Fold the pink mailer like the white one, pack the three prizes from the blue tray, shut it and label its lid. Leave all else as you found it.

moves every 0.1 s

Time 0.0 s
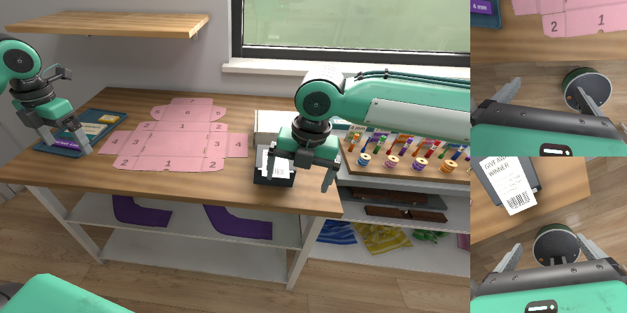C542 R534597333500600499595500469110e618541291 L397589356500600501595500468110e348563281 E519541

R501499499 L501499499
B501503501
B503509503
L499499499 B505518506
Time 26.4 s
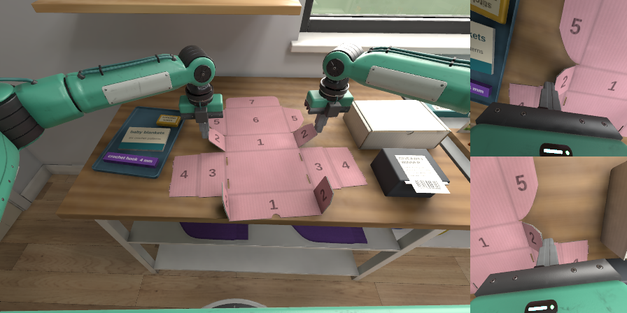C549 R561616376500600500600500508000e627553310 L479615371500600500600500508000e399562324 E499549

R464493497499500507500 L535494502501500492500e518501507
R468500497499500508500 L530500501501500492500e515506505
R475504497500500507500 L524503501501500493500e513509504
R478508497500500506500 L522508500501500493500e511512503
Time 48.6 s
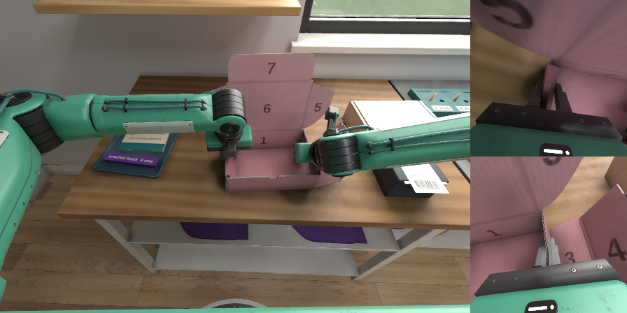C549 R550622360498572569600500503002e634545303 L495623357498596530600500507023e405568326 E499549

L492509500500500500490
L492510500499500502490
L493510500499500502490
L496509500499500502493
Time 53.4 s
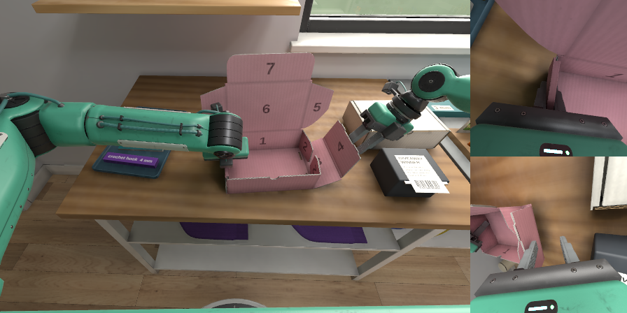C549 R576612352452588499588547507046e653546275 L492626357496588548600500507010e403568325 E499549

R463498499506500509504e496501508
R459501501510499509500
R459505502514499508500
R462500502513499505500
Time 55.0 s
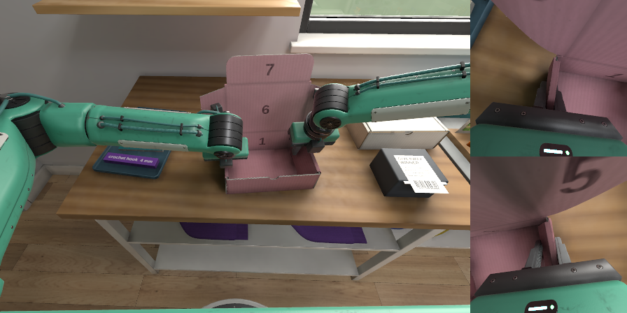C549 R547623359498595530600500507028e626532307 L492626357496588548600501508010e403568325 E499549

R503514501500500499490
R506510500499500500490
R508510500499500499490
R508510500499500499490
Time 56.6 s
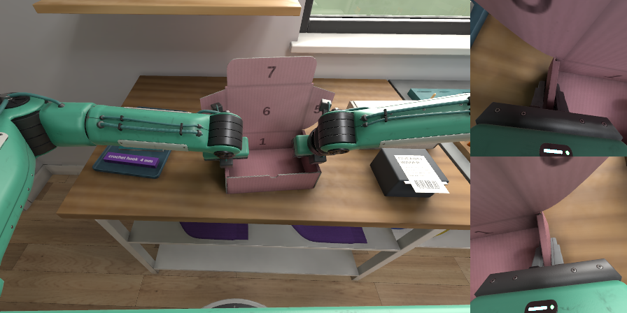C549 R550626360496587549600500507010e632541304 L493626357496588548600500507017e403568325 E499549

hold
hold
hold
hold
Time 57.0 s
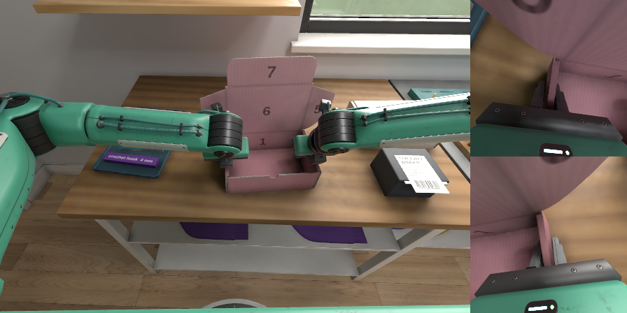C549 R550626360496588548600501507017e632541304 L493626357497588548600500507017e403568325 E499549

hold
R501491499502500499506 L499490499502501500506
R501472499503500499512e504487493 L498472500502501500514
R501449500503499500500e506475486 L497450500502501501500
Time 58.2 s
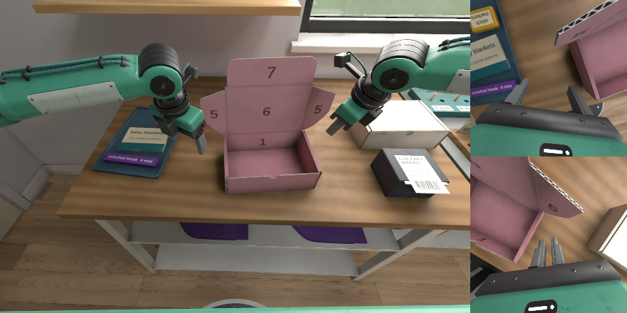C549 R563598356487596527569489572012e643530286 L468603348504599513584504446079e379555313 E499549

R520492494492470491497e500502499 L460503499488528506510e482499486
R520492495493470491500e500499499 L459506511491529505500e485500488
R520491494493469491500e499498500 L458509523494530503508e487504490
R521491494493469491500e497496502 L459513533497531501500
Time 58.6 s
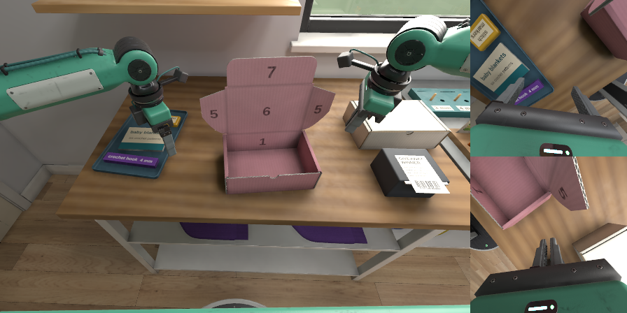C549 R572594354491599511528492596008e645529284 L450606355501600500553500415097e372555306 E499549

R521491494492470491492e497497503 L459515538499531501508
R518492495493475492500 L459516540501531501500
R514494496495480494500 L460515541501531500505
R507497497498489496500 L466513535501527500500
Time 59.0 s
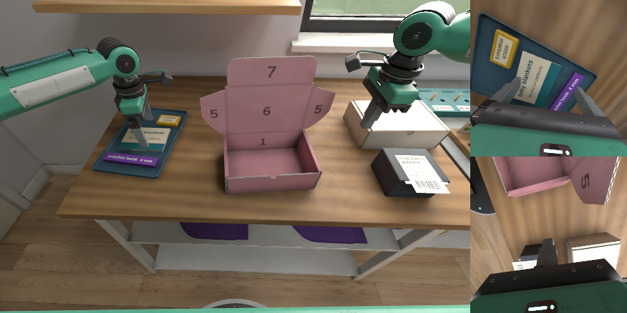C549 R579591352499600500494500600000e644528284 L433613372500600499510499401110e369558304 E499549

L474509526501521500500
L486505514501511500500
R500499499500500500500
hold
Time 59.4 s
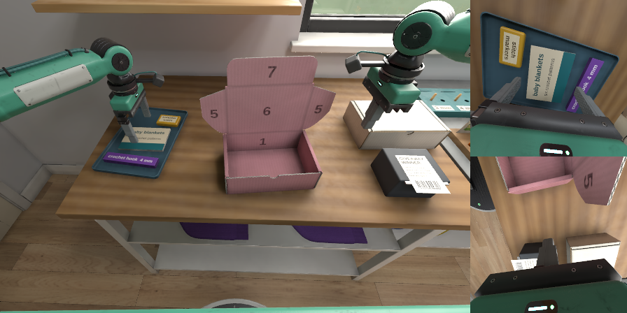C549 R579591352500600500493500600000e644528284 L427615377500600499496499400110e370560305 E499549

hold
hold
hold
L499510499501501500500
L498521499
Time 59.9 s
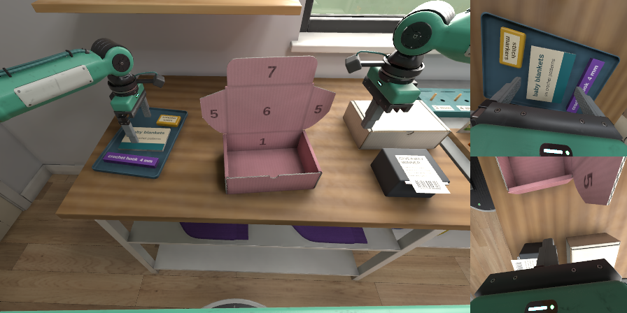C549 R579591352500600500493500600000e644528284 L427616378500600500495500400110e370561304 E499549

L497524499e502507502
L498521499
L500515499
L500510499
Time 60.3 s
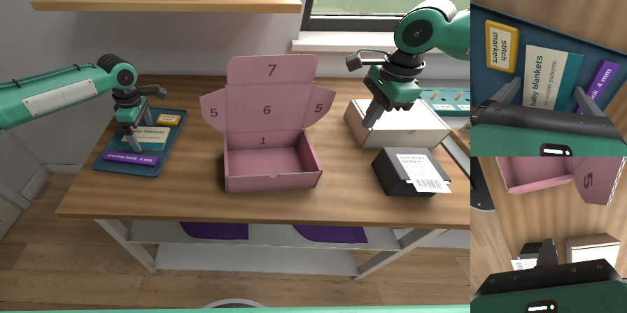C549 R579590352500600500493500600000e644528284 L427625378500600500495500400110e370563304 E499549

L500505499
hold
hold
L500499499500500500487
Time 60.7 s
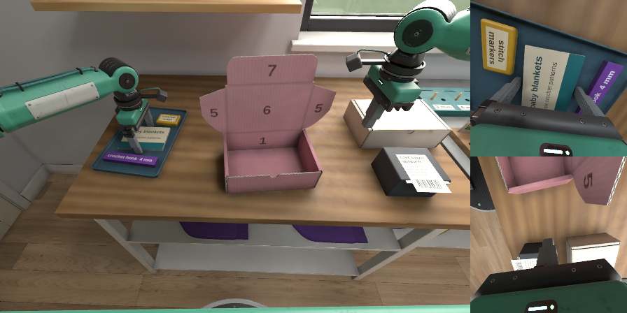C549 R579590352500600500493500600000e644528284 L427626378500600500495500400110e370563304 E499549

hold
hold
hold
L500497499
L500487499
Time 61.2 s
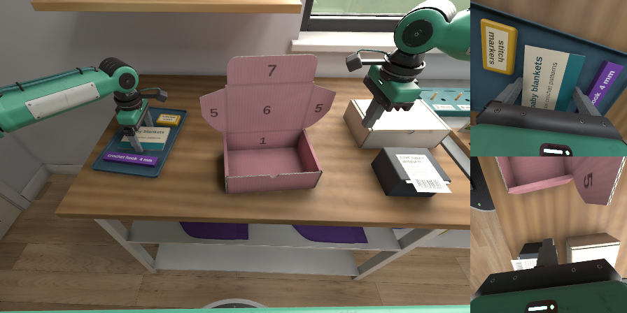C549 R579590352500600500493500600000e644528284 L427626377500600500495500400100e370563304 E499549

L500476500
L499470499
L500472499
L500482499
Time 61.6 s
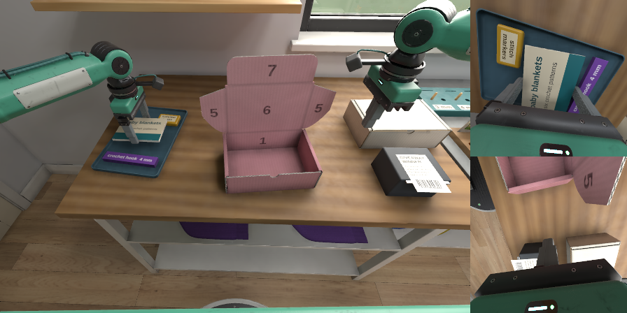C549 R579590352500600500493500600000e644528284 L427615378500600500495500400100e369559304 E499549

L500493499
hold
hold
L511495487500499500500
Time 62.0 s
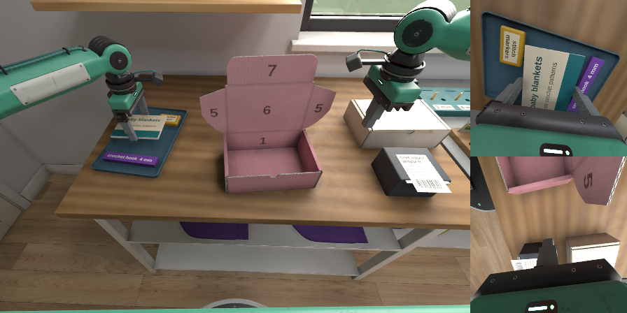C549 R579590352500600500493500600000e644528284 L427614377500600500496500400100e369559304 E499549

L524490474
L536485462500498500500e501492502
L542483455500497500500
L545482452
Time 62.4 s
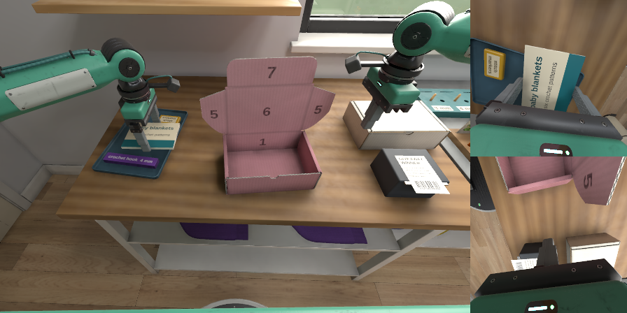C549 R579592352500600500493500600000e644528284 L443609361500600501499501400100e369557304 E499549

L547484452499498500500
L553486460499497500500e522492519
L559488469499497500500
L564492482499498500500
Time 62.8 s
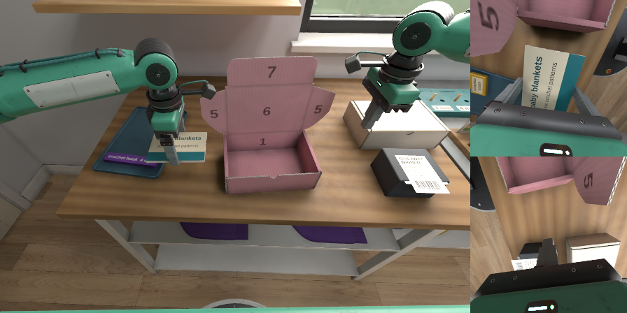C549 R579591352500600500493500600000e644528284 L467603346499600500503500400100e378554312 E499549

L567496493500498500500
L569499500500498499500e561497532
L569499503500498499500e561496527
L567499504500498499500
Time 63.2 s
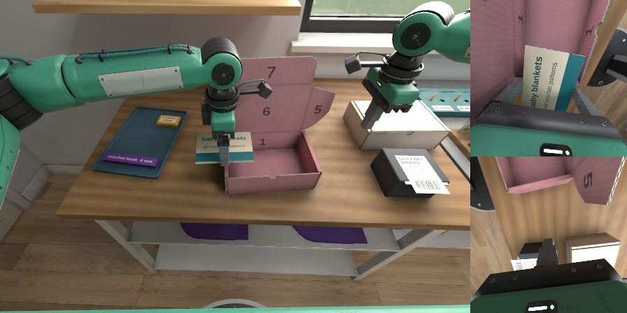C549 R579592352500600500493500600000e644528284 L496603346500600500506500400100e403553325 E499549

L566501503500498500500
L560509503500498500500
L550519503
L529533502501499499500e529517504
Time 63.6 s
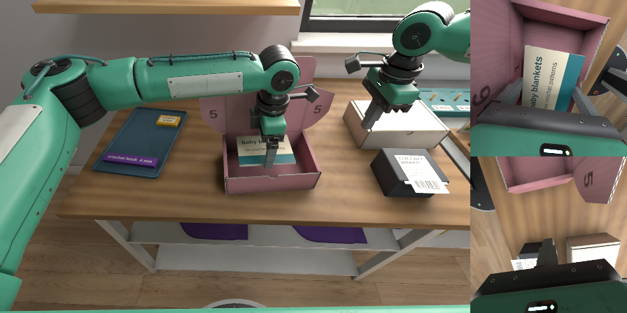C549 R579592352500600500493500600000e643528284 L521609348499600499508499400100e428555331 E499549

Re499501502 L510542500e510521501
L499541500e502521500
Re499499501 L498533499
L499522499
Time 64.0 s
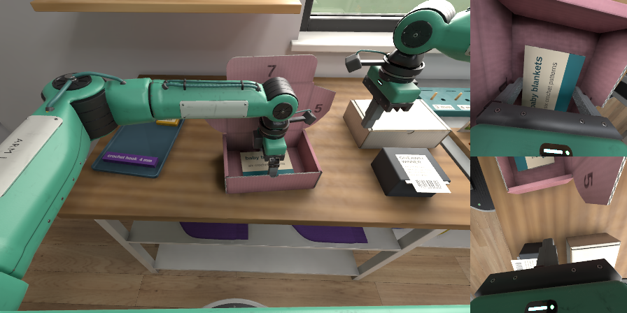C549 R579591352500600500493500600000e643528284 L522625348500600500509500400100e431563331 E499549

L499513499500500499507
L499506499500500500500
L499501500
hold
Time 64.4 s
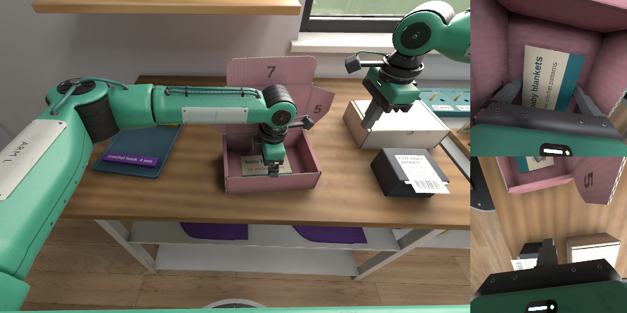C549 R579591352500600500493500600000e643528284 L522628348500600500509500400106e431565331 E499549

hold
L499482499
L498463500500500500497
L495447499
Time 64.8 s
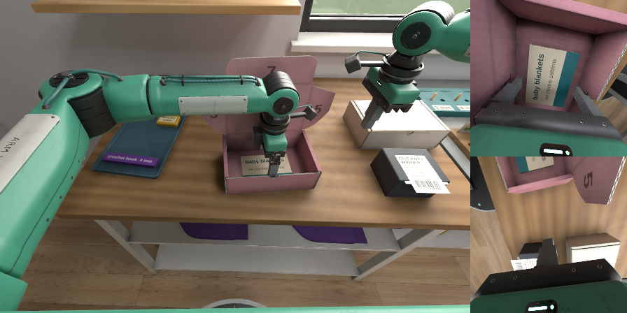C549 R579591352500600500493500600000e643528284 L521617348499600500509500400103e431561331 E499549

L488441498500501500485
L465458497500502500500
L442481496500503500486e445491491
L430495495500504500500e436499486
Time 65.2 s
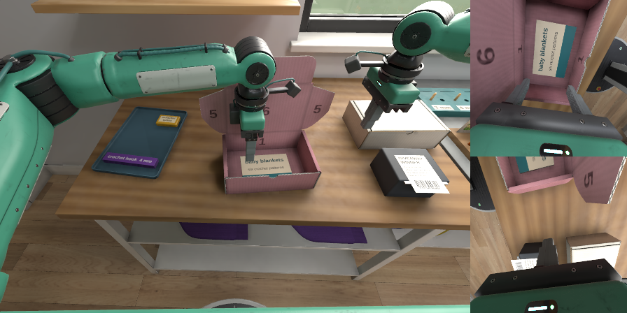C549 R579592352500600500493500600000e643528284 L504603347500600501505501400076e417553329 E499549

L429498495500504500485e436501481
L430500494499504500500e436503476
L430501495499504500489e438502471
L430502497500504500500
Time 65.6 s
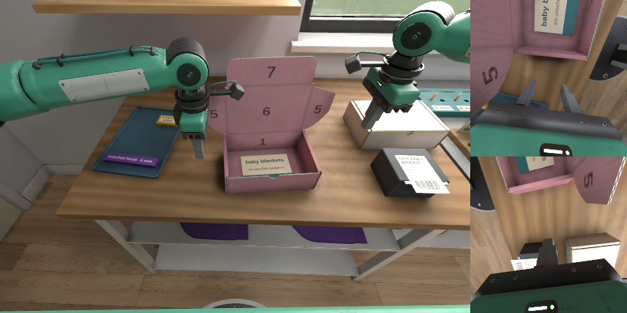C549 R579591352500600500493500600000e644528284 L475603345500600500499500400050e389553319 E499549

L429505500500504501496
L431509505499504501500
L434514511499505500500
L435518516500506500500e465508466
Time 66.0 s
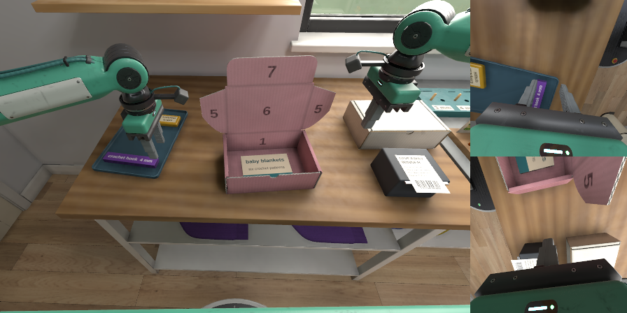C549 R579591352500600500493500600000e644528284 L446607348501600500492500400046e368557303 E499549

L438519517500506501500e472505470
L447517516500505501500
L460514512501504500500
L478507507501502500500
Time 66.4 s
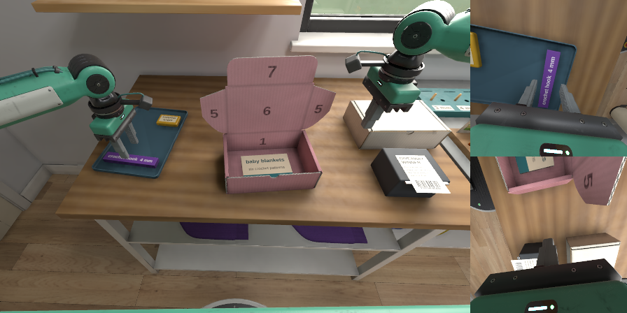C549 R579591352500600500493500600000e644528284 L425614354501600500485500401046e358559291 E499549

hold
hold
hold
hold
hold
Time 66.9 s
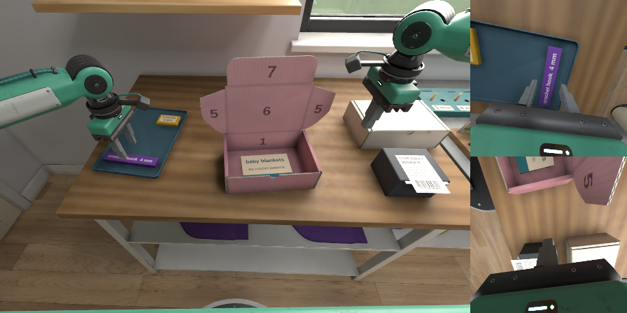C549 R579591352500600500493500600000e644528284 L424615355500600500485500401046e357559290 E499549

L497510498
L495521498
L495524498
L497520499
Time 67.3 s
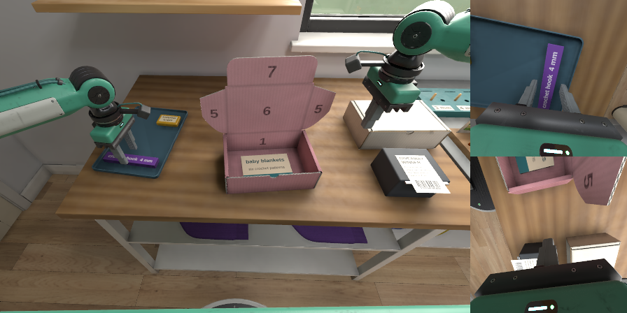C549 R579591352500600500493500600000e644528284 L423622354500600500485500401046e357562290 E499549

L499515499
L500511499
L500505499
L500501499
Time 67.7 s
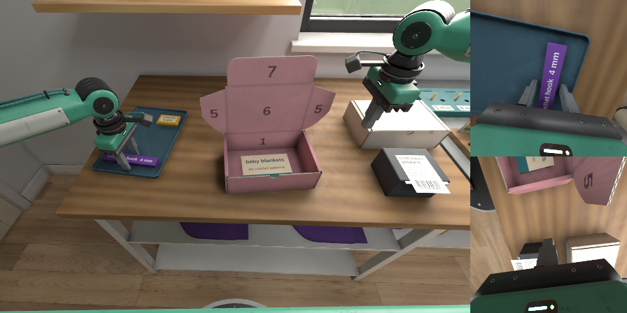C549 R579591352500600500493500600000e644528284 L423627354500600500485500401046e357564289 E499549

hold
L500499499500500500480
hold
hold
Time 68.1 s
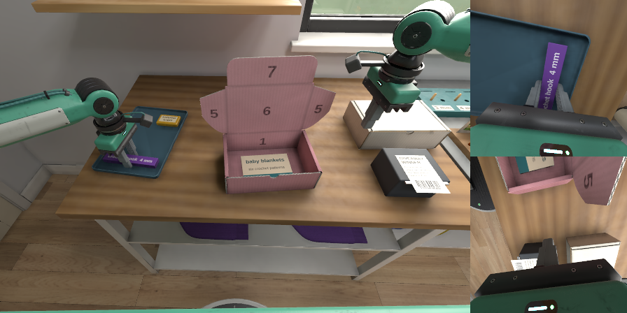C549 R579591352500600500493500600000e644528284 L423627354500600500485500401029e357564289 E499549

hold
L500492499
L500481499e501490502
L500472500
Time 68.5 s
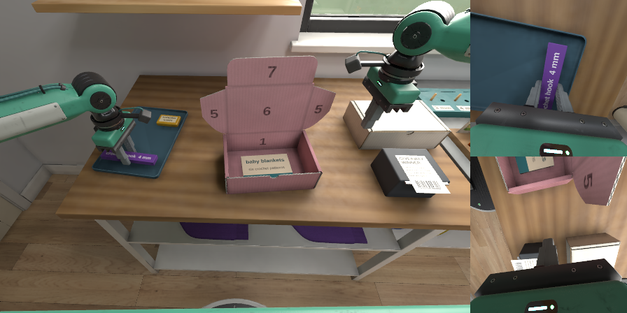C549 R579591352500600500493500600000e644528284 L423622354500600500485500401029e357563289 E499549

L500470500
L500477499
L500489499
hold
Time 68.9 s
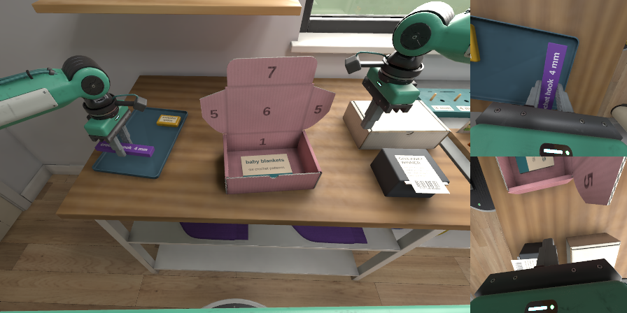C549 R579592352500600500493500600000e644528284 L423615354500600500485500401029e356560289 E499549

L500499499
hold
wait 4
L514494494500499500500
L531488489500497500500
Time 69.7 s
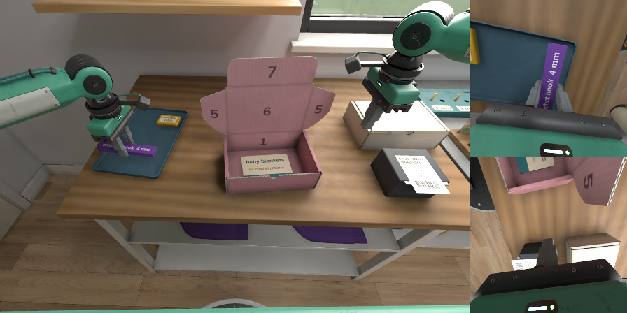C549 R579591352500600500493500600000e644528284 L427613353500600500486500401029e357559290 E499549

L546484486500496500500
Re499501502 L555482483500495500500e525491529
L559481482500495500500
L560482484500495500500
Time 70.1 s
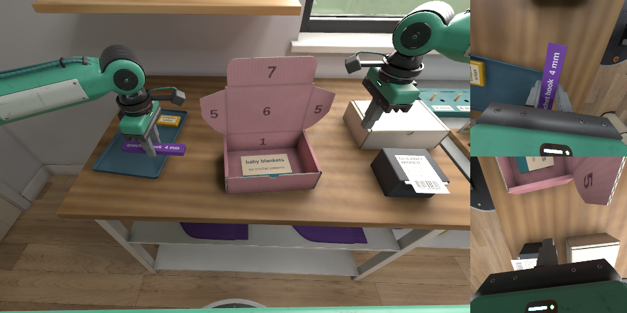C549 R579591352500600500493500600000e644528284 L450606346500600500494500400029e366556301 E499549

L561487487500495500500
L562490490500495500500e547492536
L563494493500496500500
L564498496500497499500
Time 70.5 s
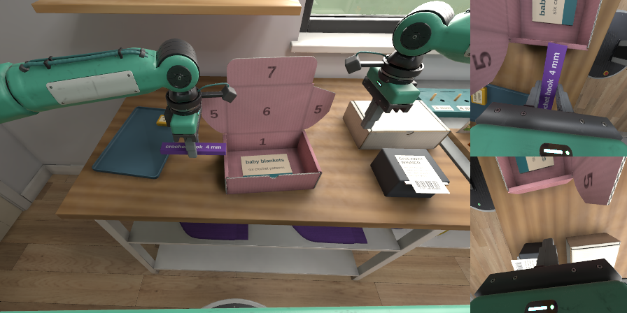C549 R579592352500600500493500600000e644528284 L477603343499600500500500400029e386553317 E499549

L564500497500497499500
L563499498500497500500e557497524
L563499497500497500500e559496520
L562501497500496499500e560501516
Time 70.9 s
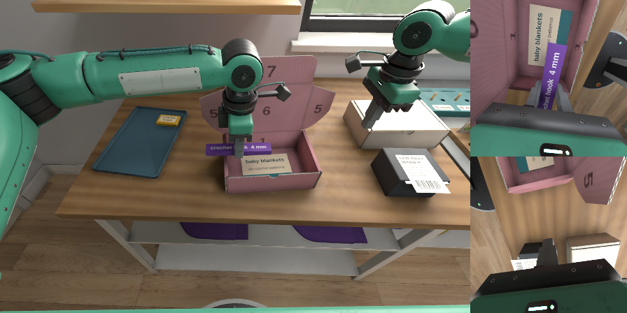C549 R579591352500600500493500600000e644528284 L505603343499600499505500400029e411552328 E499549

L557508498501497499500e554504511
L547518498501498499500
L528531499
L509539499500499499500
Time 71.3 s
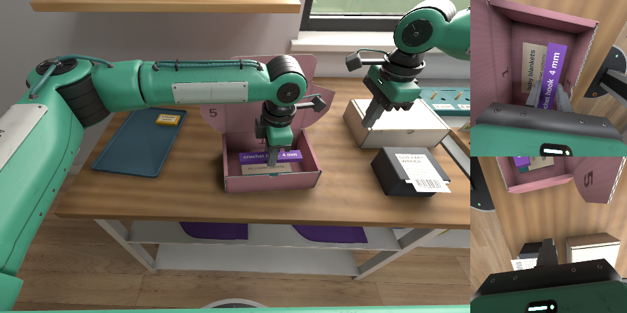C549 R579591352500600500493500600000e643528284 L522612342499600500508500400029e430555331 E499549

L499538499
L497529499
L498519499
L499512499501500500513
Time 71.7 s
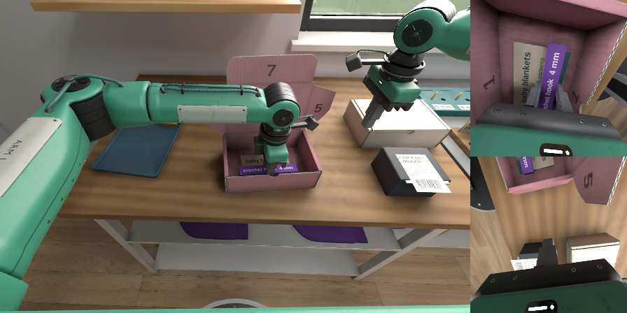C549 R579591352500600500493500600000e643528284 L522624342500600500509500400029e430563331 E499549

hold
L499501499
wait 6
L498499500
hold
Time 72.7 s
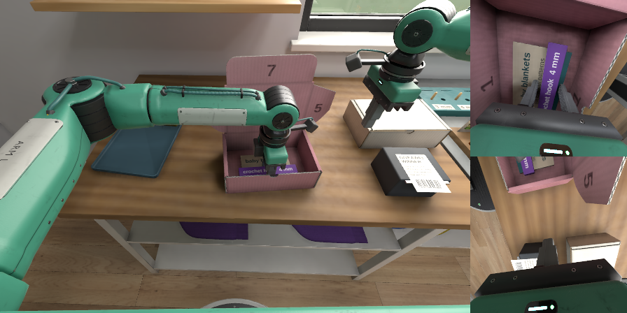C549 R579591352500600500493500600000e643528284 L522625343500600500509500400042e430564331 E499549

L499499499
hold
L500496499
L499483499e501489500
Re500499502 L498467499e500481501
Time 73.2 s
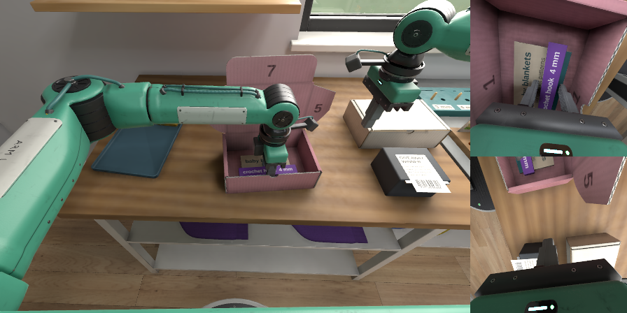C549 R579592352500600500493500600000e643528284 L522623342500600500509500400042e430563331 E499549

Re499502502 L495451500e496474500
L488448500500501499506e489477499
L468460501500502496500e464484495
L447482500500502494506e439498489
